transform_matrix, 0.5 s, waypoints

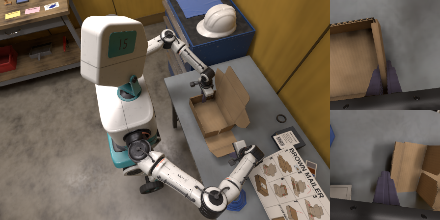R 496 -291 836, 0 29 -96, 0 96 29, 0. L 496 113 796, 2 0 -100, -1 100 0, 9. Base. Camera 107 -506 1928, 10 48 -87, 96 -29 -6
right matrix: -1.000 0.004 -0.001 0.496 0.003 0.958 0.288 -0.291 0.002 0.288 -0.958 0.836; gripper: 0.000
left matrix: -1.000 -0.007 0.018 0.496 -0.007 1.000 -0.001 0.113 -0.018 -0.001 -1.000 0.796; gripper: 0.009
base: 0.000 0.000 0.000

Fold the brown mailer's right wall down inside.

right matrix: -1.000 -0.002 0.004 0.498 0.000 0.935 0.355 -0.227 -0.004 0.355 -0.935 0.903; gripper: 0.061
left matrix: -1.000 -0.002 0.002 0.494 -0.002 1.000 -0.001 0.115 -0.002 -0.001 -1.000 0.780; gripper: 0.000
